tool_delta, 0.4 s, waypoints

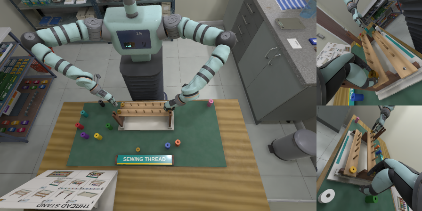R -331 760 445, 0 100 0, 87 0 -50, 20, tips 13 17 105, 13 62 105, 5 36 62. L 28 763 383, 0 100 0, 99 0 16, 10, tips 12 -23 104, 13 -54 104, 5 -38 53. Base. Camera 913, -5 88 48, 100 5 0

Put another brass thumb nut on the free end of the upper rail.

R500500500500500500501t500500500i500500500m500500500 L499502504501504500490t502483495i502516495m500500500 B500500500
